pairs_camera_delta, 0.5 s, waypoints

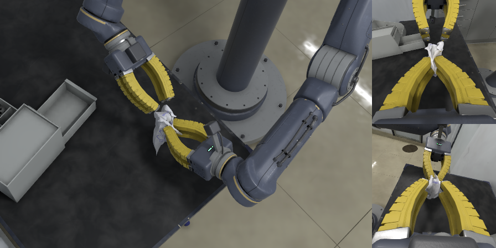R -60 -46 1096, 54 82 17, -68 55 -49, 26. L -36 13 1122, -73 -46 51, 67 -62 40, 0. Camera 1115, 12 -44 -89

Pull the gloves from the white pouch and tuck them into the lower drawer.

R: position x=+26 y=-3 z=-14 rotation rx=+8.0 ry=-17.1 rz=+15.0 grip=-1 | L: position x=+0 y=+0 z=+0 rotation rx=-0.1 ry=+0.1 rz=+0.0 grip=-1
